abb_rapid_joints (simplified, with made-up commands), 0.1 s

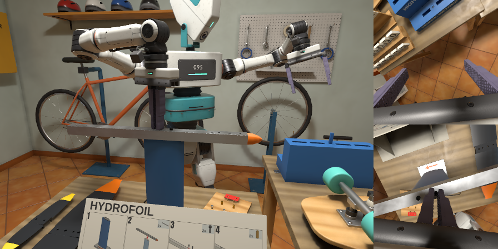R joints 120 54 -111 91 -73 94 96, 482 -326 401, 0 0 -100, -88 -48 0, 9. L joints 125 72 -97 108 -87 99 -25, 457 393 480, 34 8 -94, -80 -50 -33, 128. Torso joints 376. Base. Camera 1102 -547 588, -86 44 -27, 46 89 1
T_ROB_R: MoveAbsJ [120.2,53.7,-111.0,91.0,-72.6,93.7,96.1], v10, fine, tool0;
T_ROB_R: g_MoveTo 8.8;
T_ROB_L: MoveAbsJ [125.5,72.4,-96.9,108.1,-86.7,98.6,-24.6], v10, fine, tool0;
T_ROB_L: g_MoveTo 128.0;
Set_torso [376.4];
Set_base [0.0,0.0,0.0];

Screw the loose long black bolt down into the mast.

T_ROB_R: MoveAbsJ [122.4,52.9,-114.5,90.7,-71.1,92.2,125.4], v150, fine, tool0;
T_ROB_R: g_MoveTo 0.0;
T_ROB_L: MoveAbsJ [125.4,72.3,-96.9,108.0,-86.7,98.6,-24.6], v10, fine, tool0;
Set_base [0.1,0.0,0.0];
